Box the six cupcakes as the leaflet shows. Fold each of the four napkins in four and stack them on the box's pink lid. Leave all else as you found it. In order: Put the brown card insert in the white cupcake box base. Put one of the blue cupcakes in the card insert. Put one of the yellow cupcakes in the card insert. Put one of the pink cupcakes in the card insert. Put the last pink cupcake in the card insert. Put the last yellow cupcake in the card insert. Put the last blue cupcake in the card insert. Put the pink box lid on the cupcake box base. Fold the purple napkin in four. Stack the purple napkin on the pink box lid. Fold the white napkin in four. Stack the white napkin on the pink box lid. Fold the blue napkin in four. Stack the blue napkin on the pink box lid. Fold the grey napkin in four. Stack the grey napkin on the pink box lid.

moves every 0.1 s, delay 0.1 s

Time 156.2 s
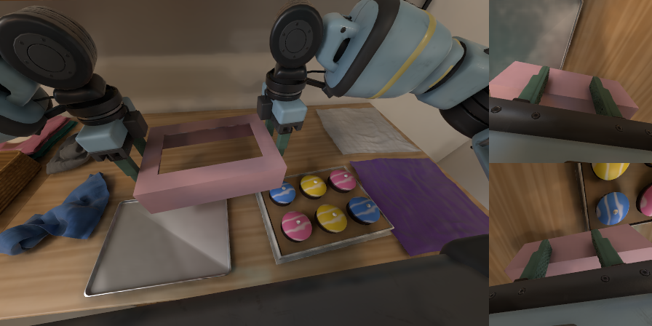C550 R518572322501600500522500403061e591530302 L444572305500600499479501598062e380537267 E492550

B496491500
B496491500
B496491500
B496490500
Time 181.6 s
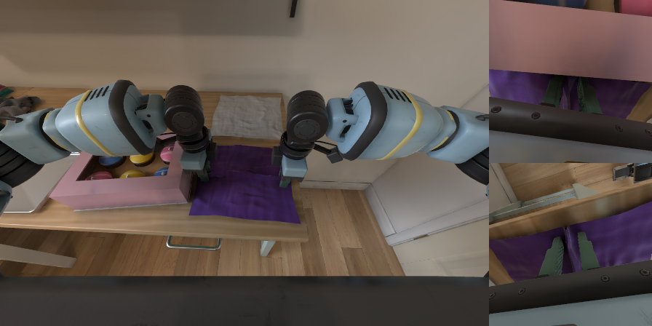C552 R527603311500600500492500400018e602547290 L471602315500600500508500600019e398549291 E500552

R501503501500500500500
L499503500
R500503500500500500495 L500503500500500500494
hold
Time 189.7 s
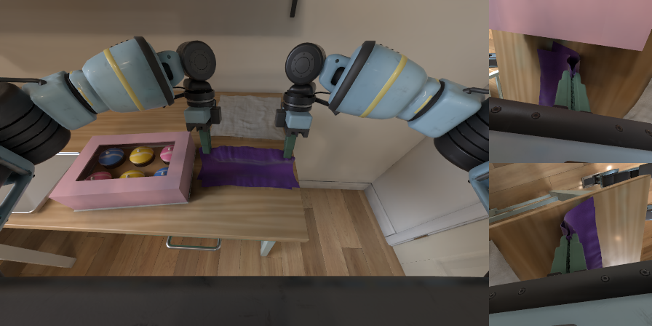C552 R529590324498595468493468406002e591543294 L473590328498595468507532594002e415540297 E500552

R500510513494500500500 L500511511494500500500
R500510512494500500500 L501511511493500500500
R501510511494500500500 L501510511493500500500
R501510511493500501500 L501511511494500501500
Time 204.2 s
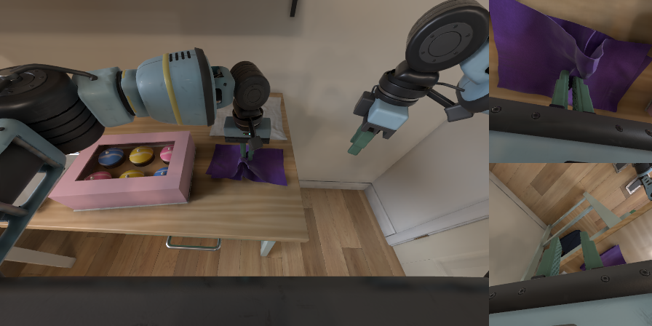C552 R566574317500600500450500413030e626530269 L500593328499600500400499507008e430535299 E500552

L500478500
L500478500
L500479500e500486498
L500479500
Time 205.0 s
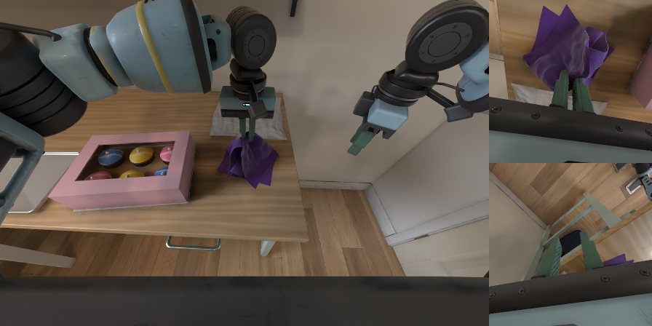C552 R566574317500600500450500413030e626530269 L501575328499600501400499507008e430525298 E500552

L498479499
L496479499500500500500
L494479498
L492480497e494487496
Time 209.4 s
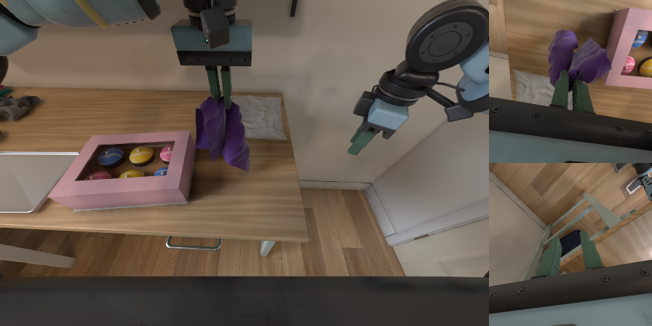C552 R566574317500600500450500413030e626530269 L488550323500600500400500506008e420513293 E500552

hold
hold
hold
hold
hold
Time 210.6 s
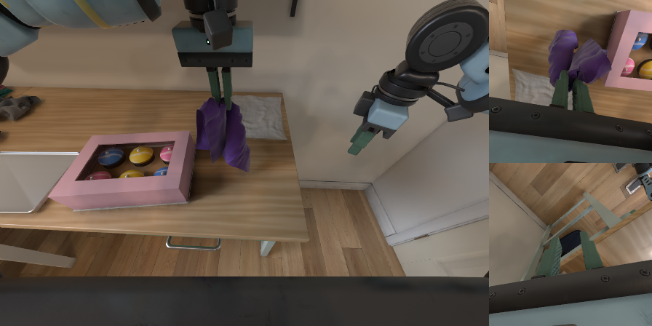C552 R566574317500600500450500413030e626530269 L489551323500600500400500502008e420513293 E500552

L505505497500492500500
L505505498500492500500e502496499
L505505498500491500500e502496499
L504504497500491500500
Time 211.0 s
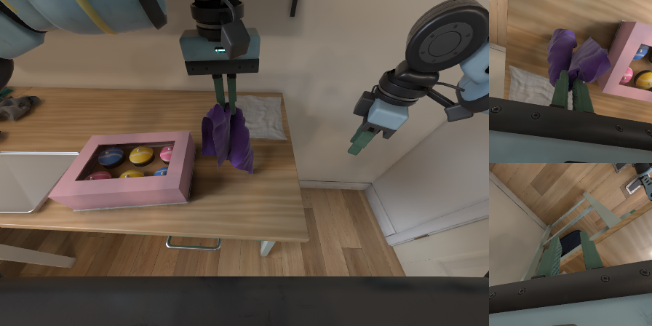C552 R566574317500600500450500413030e626530269 L491553322500600500401500489008e421513293 E500552

L505505497500491499500
L505504497500491499500
L504504497500491500500
L505504497500491500500
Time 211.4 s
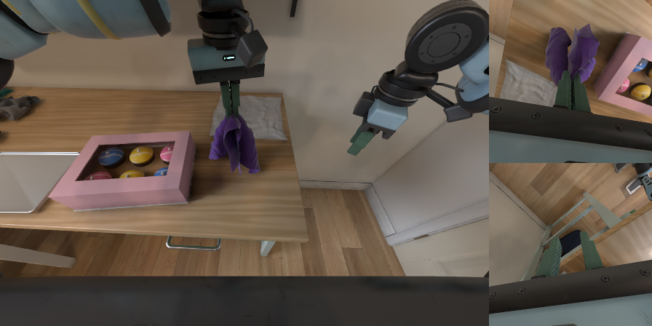C552 R566575317500600500450500413030e626530269 L493555320500600500403500474002e422513293 E500552

L505505497500491500500
L504505498499491500500
L504505498499492500500
L504505498500492500500
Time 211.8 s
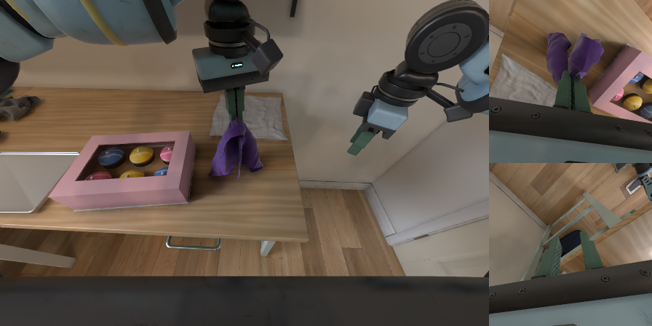C552 R566574317500600500450500413030e626530269 L495557319500600500407500462002e423513294 E500552

L504506497500491500500
L504507497500491500500
L505508497500492500500
L505510497500494500500
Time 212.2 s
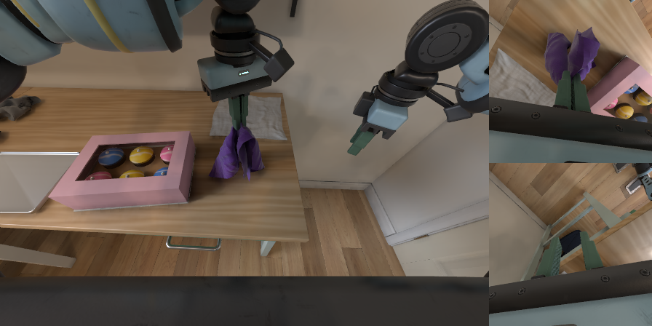C552 R566574317500600500450500413030e626530269 L496560318500600500413500451002e424514294 E500552

L504513496500495500500
L504515496500495500500
L504515497500495500500
L503513498500495500500e502502501
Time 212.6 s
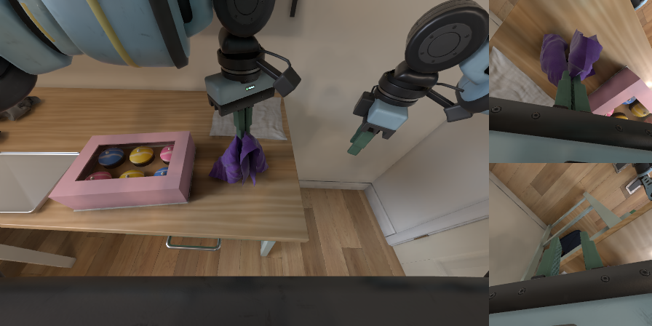C552 R566574317500600500450500413030e626530269 L498566316500600500417500444002e425517295 E500552

L503511498500496500500
L502507498500497500500
L501504498
L500502499
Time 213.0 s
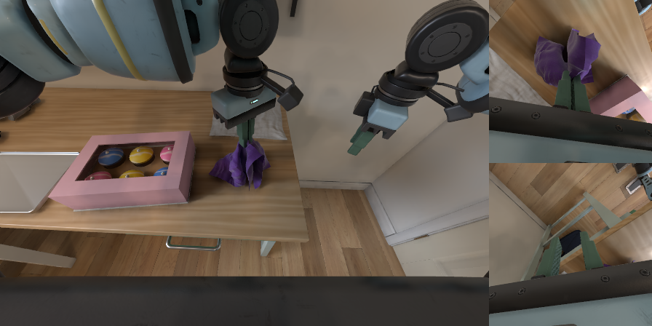C552 R566574317500600500450500413030e626530269 L499570315500600500421500439002e425517295 E500552

hold
hold
hold
hold
hold
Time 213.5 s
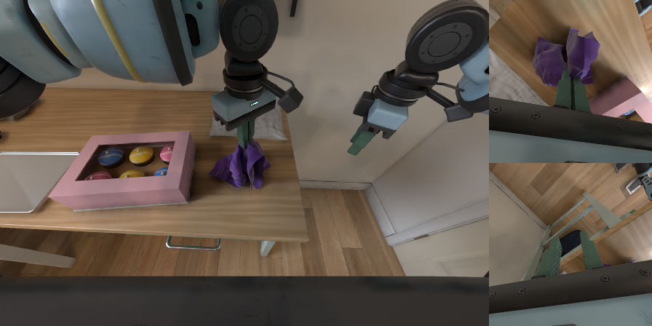C552 R566574317500600500450500413030e626530269 L499570315500600500421500439002e425517295 E500552

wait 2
L500501499
L500503498500501500500
L500506496500503500500
L499509494500504500500
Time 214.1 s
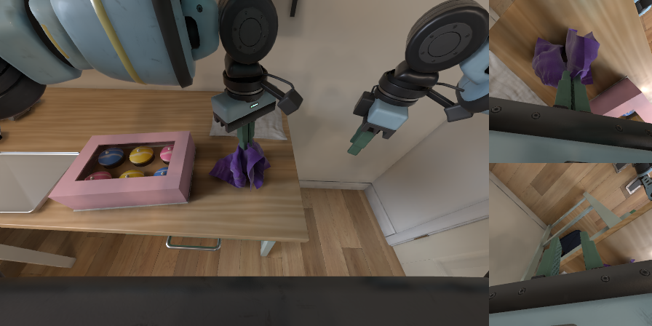C552 R566574317500600500450500413030e626530269 L499572314500600500419500441002e425518296 E500552

L499511493500505500500
L499512492500505500500
L499513491500505500500
L499513491500506500500
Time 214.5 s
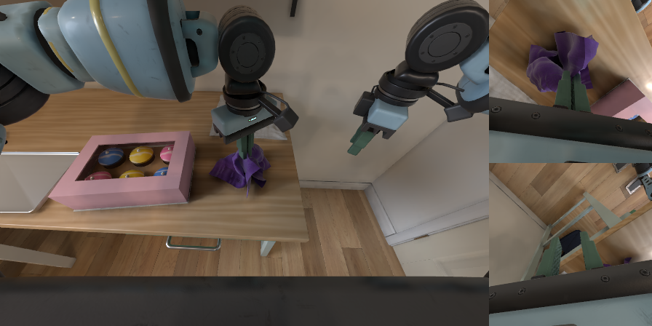C552 R566574317500600500450500413030e626530269 L499577311500600500415500447002e423520296 E500552

L499513491501506500500
L499513491501506500500
L499513492500506500500
L500513492500506500500
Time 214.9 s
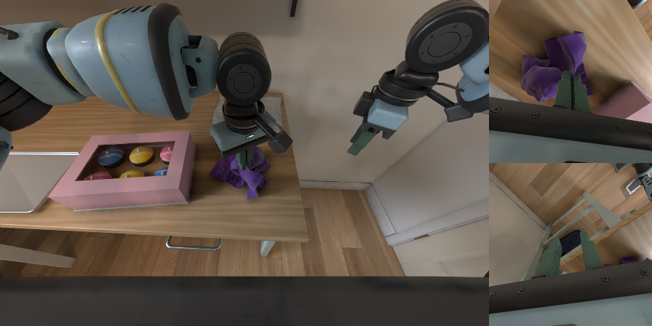C552 R566574317500600500450500413030e626530269 L498583306500600500410500456002e422523297 E500552

L500513491500505500500e501504501
L500512491500505500500e499501500
L500513492500506500500e500505501
L500513492500506500500e500506501
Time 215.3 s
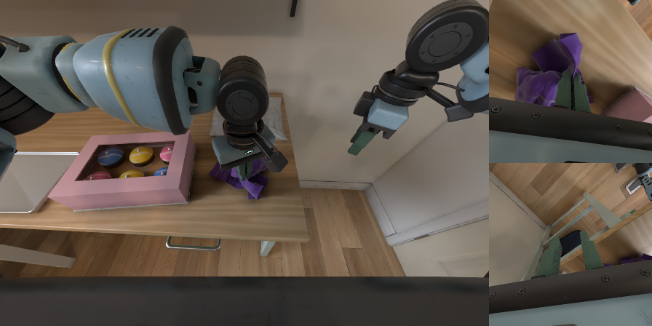C552 R566574317500600500450500413030e625530269 L498588303500600500407500463002e422525297 E500552

L500513492500505500500e499505501
L500513492500505500500e500508502
L500511493500505500500e501507501
L500511494500504500500
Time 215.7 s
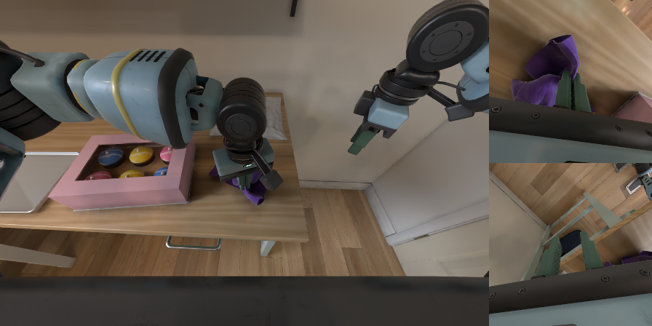C552 R566575317500600501450500413030e626530269 L498594300500600501404500471002e422528298 E500552

L500508495500503500500
L500504497500502500500
hold
hold
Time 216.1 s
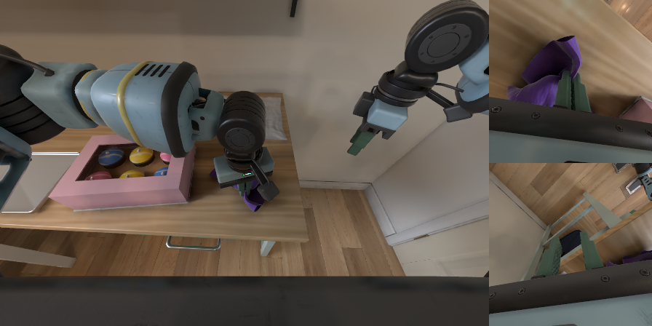C552 R566575317500600500450500413030e626530269 L498596298500600500404500474002e422530298 E500552

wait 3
L500500500500500500540
L500500500500500500540
L500500500500500500534
hold
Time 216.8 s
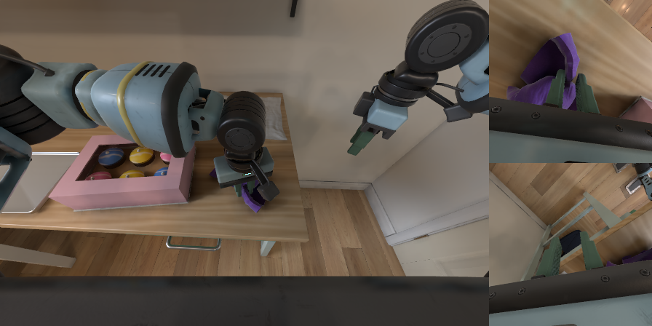C552 R566575317500600500450500413030e626530269 L498596298500600500404500474032e422530298 E500552

hold
hold
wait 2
L500496500
L499489500
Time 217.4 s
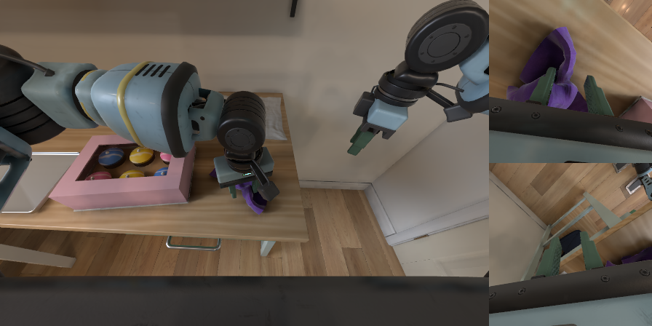C552 R566575317500600500450500413030e626530269 L498596298500600500404500474044e422529298 E500552

L497479500
L495472500500501500500
L492471502500503500500
L489475504499506500500
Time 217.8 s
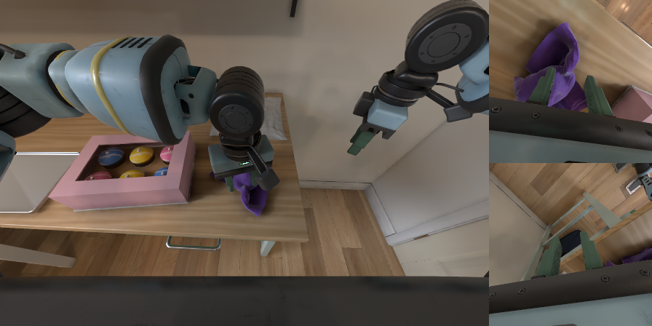C552 R566575317500600500450500413030e626530269 L496585299500600501403500476044e419524296 E500552

L489483506500511500500e490490495
L491490506500515500500
L491494506500517500500
L490495507500516500500
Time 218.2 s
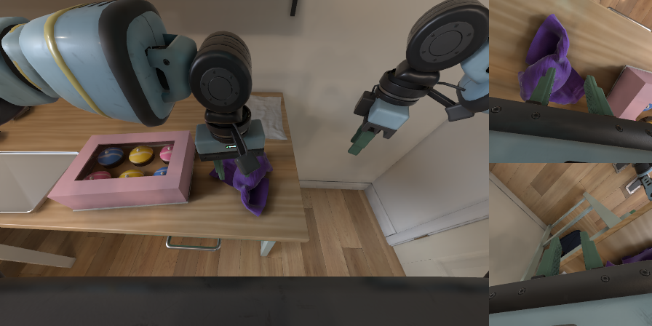C552 R566574317500600500450500413030e625530269 L492579301501600500400501496044e415522295 E500552

L489496507500516501500
L489496508500516501500
L489496508500516500500
L489497508500517500500
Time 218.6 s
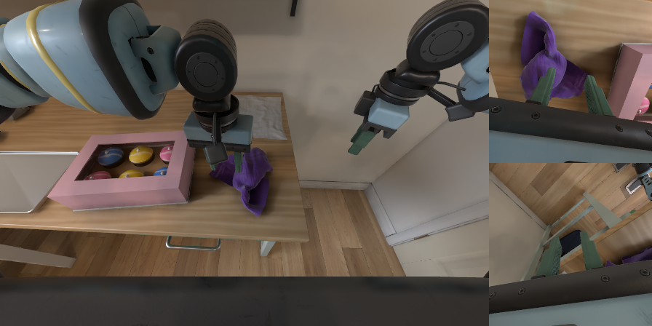C552 R566574317500600500450500413030e625530269 L487577304500600500402500521044e411523294 E500552

L488497508500517500500
L489497507500516500500
L489496507500516500500
L489496508501516500500e491497496
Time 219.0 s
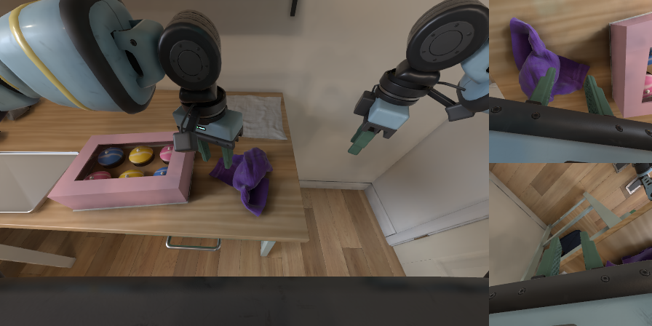C552 R566574317500600500450500413030e626530269 L482575308500600500411500545044e407525293 E500552

L489496508501516500500e491498496
L489496507500516500500e492501497
L489497507500517500500
L489495508500516500500
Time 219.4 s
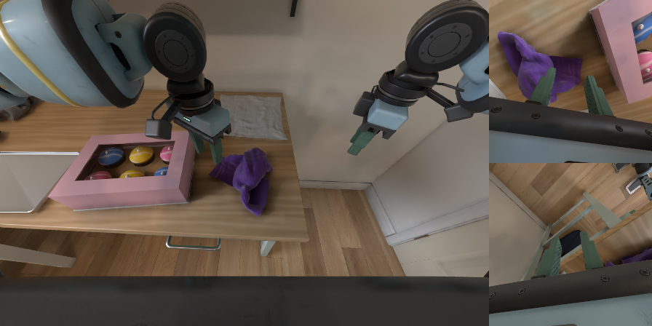C552 R566574317500600500450500413030e626530269 L477574311501600500425500566044e403525291 E500552

L488497508500516501500
L489497507500516500500
L490497506500515500500
L491497506500512500500
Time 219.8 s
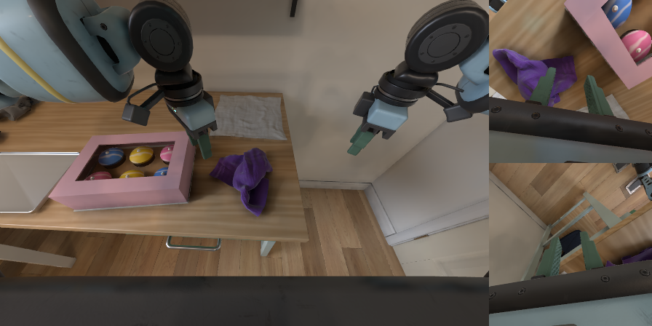C552 R566575317500600500450500413030e626530269 L473573314500600500442500582044e400526290 E500552

L494498504500508500500
L497499502500505500500
L498499501
hold
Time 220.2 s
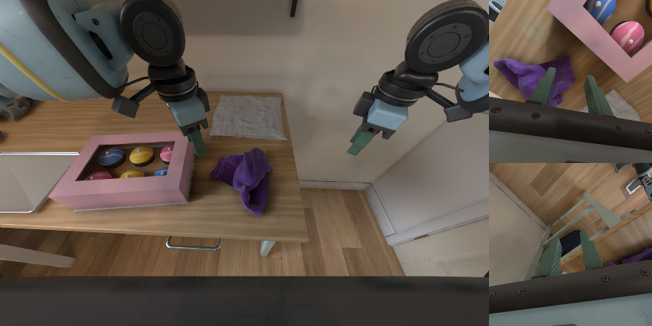C552 R566575317500600500450500413030e626530269 L471572316500600500450500587044e399527290 E500552

L500500500
hold
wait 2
R495501500500498500512 L501501500500499500497
R490501501500496500500 L502503500500497500500
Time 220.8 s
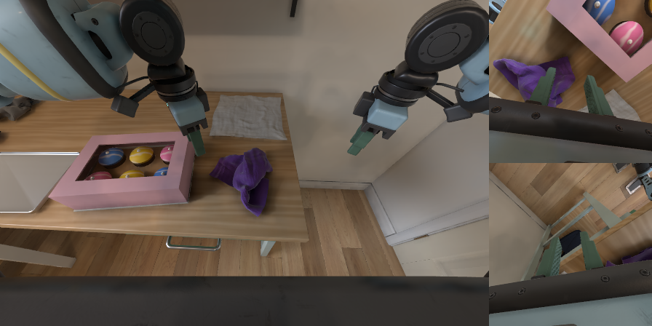C552 R565575317500600500451500413037e625530270 L471572316500600500449500586041e399527290 E500552

R481503502500494500500 L503506500500494500500
R473504502500491500500 L505508500500491500500
R466505502500488500500 L507510500500488500500
R462505503500487500500 L508511500500487500500e507499503
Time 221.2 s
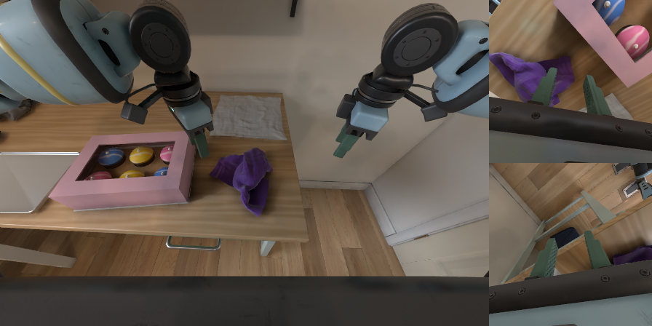C552 R554576318500600500463500407042e619531277 L473575315500600500438500579041e401528291 E500552

R460505503500486500500 L508511500500487500500
R460506503500486500500e471497521 L507511500500486500500
R460506503500487500500 L507511499500486500500
R461505503500487500500 L508511499500487500500
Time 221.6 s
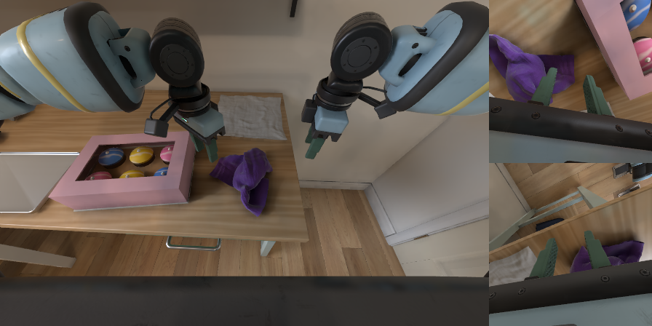C552 R536579319500600500483500401042e606530286 L476580315500600500423500564041e403528292 E500552

R464505503500488500500 L507510500500488500500
R470504502500490500500 L506509500500490500500
R479503501500493500500 L504506500500493500500
R488502501500495501500 L503503500500496500500
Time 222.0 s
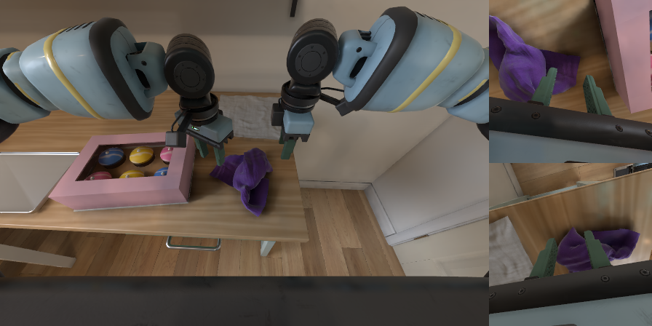C552 R523580320501600500498500400042e595531292 L479584315500600500414500552041e406530293 E500552

R495501501
hold
hold
L500503500500499500500
L501506500501498500500
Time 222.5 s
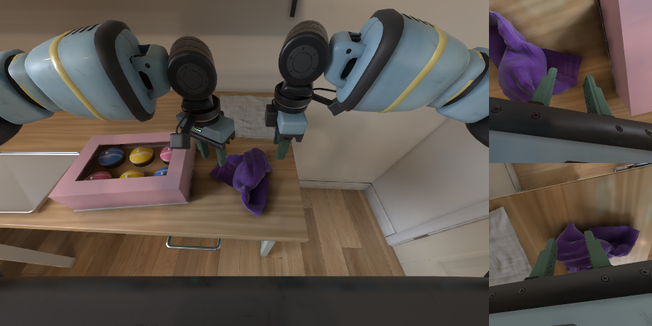C552 R522581320500600500500500400042e594531293 L479584315500600500414500550041e406530293 E500552

R500500500 L502511500501497500500
L503516500500497500500
L502520500
L501521500
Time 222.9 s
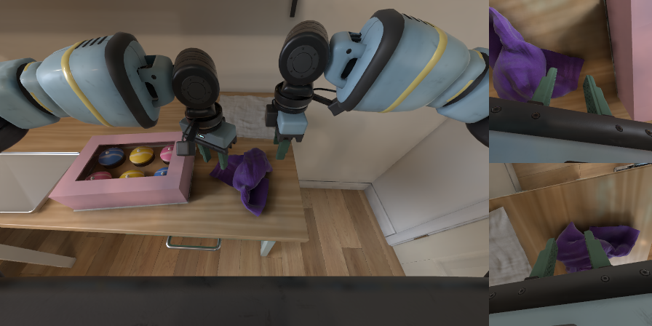C552 R522581320500600500500500400042e594531293 L480590315500600500412500547041e406534294 E500552

L500521500
L499518500e499505500
L500513500
L500507501
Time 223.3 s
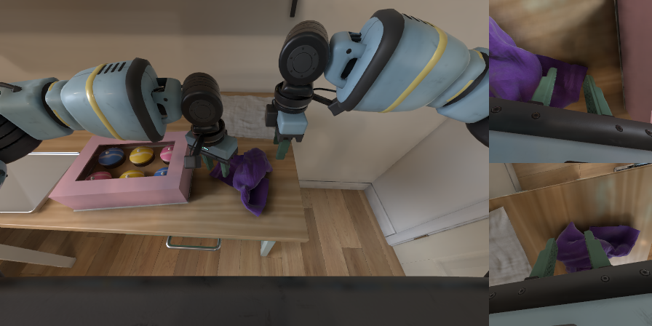C552 R522581320500600500500500400042e594531293 L480599315500600500412500547041e407537294 E500552

hold
L500500500
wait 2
L500500500
L500502500
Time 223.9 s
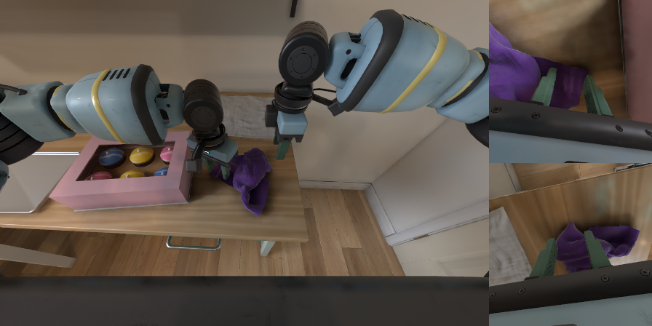C552 R522581320500600500500500400042e594531293 L480600315500600500412500547041e407538294 E500552

L500503500
L500503500
L500503500
L500504500
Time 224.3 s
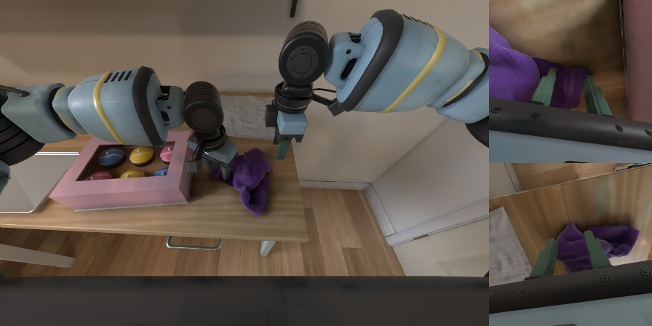C552 R522581320500600500500500400042e594531293 L480601315500600500412500547041e407538295 E500552

L500504500
L500503500
L500503500
L500503500
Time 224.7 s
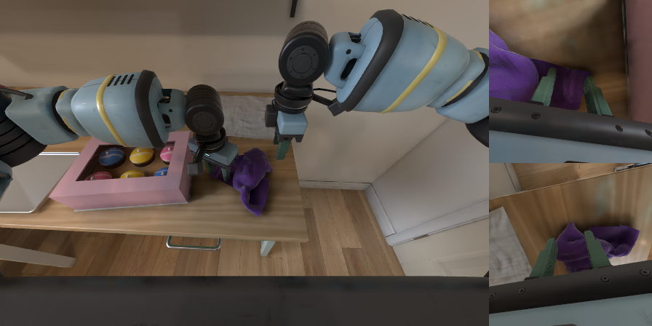C552 R522581320500600500500500400042e594531293 L480602315500600500412500547041e407539295 E500552

L500504500500499500497
hold
hold
hold
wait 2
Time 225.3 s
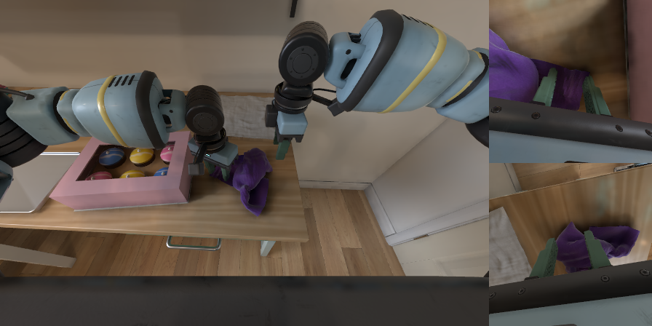C552 R522581321500600500500500400042e594531293 L480603315500600501411500546039e407539295 E500552

L500504500500501500493
L500503500
L500503500500500500490
hold
L499503499500500500504
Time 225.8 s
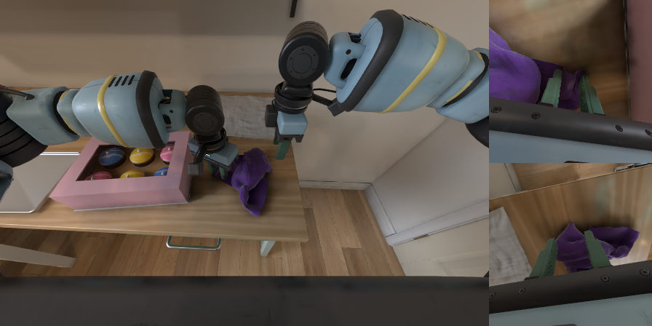C552 R522581321500600500500500400042e594531293 L480603315500600501412500547025e407539295 E500552

hold
L500503500500500500492
L500503500499500500490
hold
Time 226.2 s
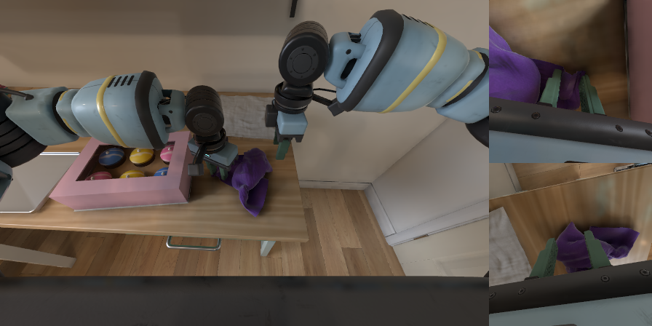C552 R522581321500600500500500400042e594531293 L480603315500600501412500547019e407539295 E500552

L499504500500500500504
L499504500500500500497
hold
L500503499
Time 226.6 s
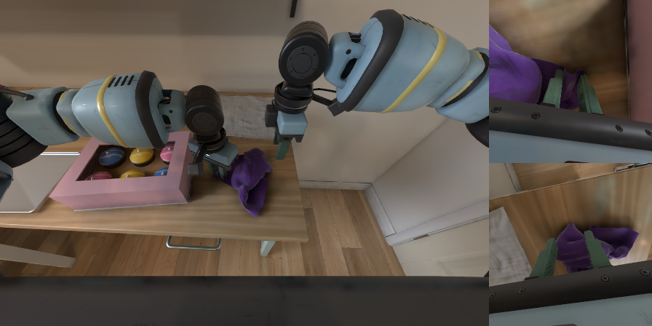C552 R522581321500600500500500400042e594531293 L480603316500600501411500547016e407539295 E500552

L500503499
L500503500500500500493
hold
hold
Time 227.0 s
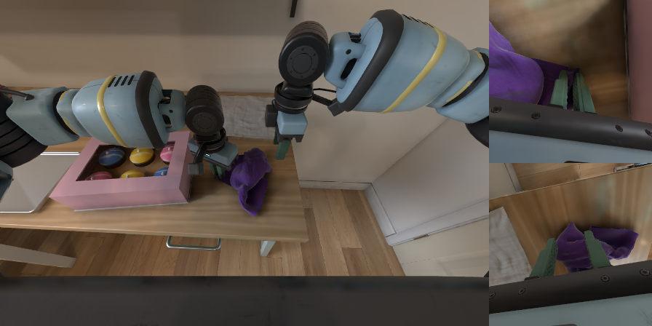C552 R522581321500600500500500400042e594531293 L480603315500600501411500546009e407539295 E500552

hold
L500504500500500500497
hold
L499503500500500500504
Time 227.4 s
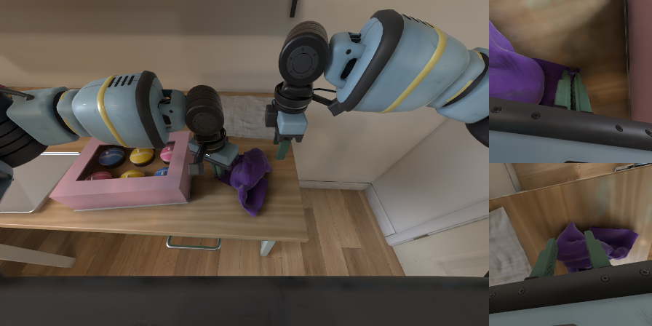C552 R522581321500600500500500400042e594531293 L480603316500600501411500546003e407539295 E500552

hold
L499503500500500500495
hold
hold
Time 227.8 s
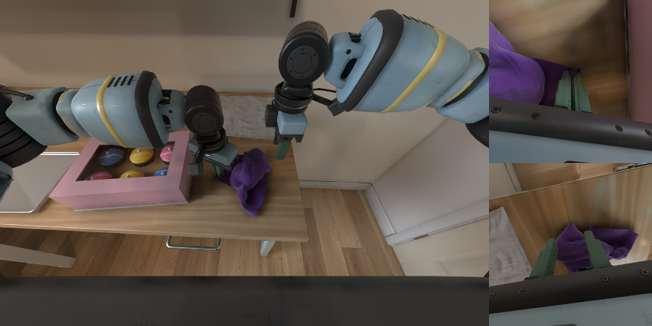C552 R522581321500600500500500400042e594531293 L480603315500600501411500546002e406539295 E500552

L499504500
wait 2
R499501500500501500496 L499502500499502501500
R498502501500502500500 L498500500499504501500
R498503501500505499500 L498495500499507500500
R497504500500507499500 L498490500500511500500
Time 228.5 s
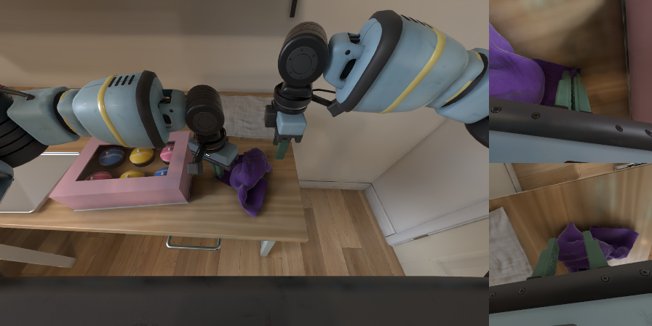C552 R521581321500600500498500400038e593531293 L480602315500600500413500550002e406539294 E500552

R496505500500507500500 L498490501500514500500
R496506500500507500500 L498492501500515500500
R497506500500507500500 L498494501500516500500
R497505500500507500500e497498501 L498494501500517500500
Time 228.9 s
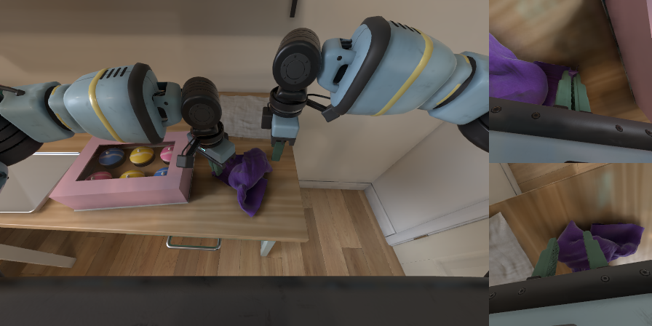C552 R520584321501600500487500401038e592532294 L479598316500600500426500567002e406538294 E500552

R497505500500508500500 L498495501500517500500
R497505500500508500500 L498495502500516500500e501496500
R497506500500508500500 L499495502500516500500e499494499
R497506500500508500500 L499495501500517500500
